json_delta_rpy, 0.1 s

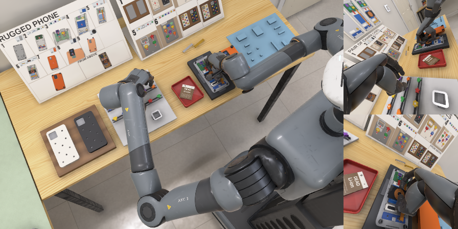R 483 -53 25, -3 7 -100, 94 -35 -5, 7, tips 18 30 106, 25 62 107, 6 44 71, -13 41 63. L 559 211 104, 4 -18 -98, -49 86 -17, 21, tips 17 -28 123, 25 -66 125, 6 -65 125, -14 -66 121. Base. Camera 62 438 1147, 32 -21 -93, -61 -79 -3

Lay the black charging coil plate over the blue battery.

{"right": {"position": {"x": -0.1, "y": 0.1, "z": -1.2}, "ring": {"ring_x": 0.1, "ring_y": 0.1, "ring_z": 1.6}}, "left": {"grip": 0.22}}
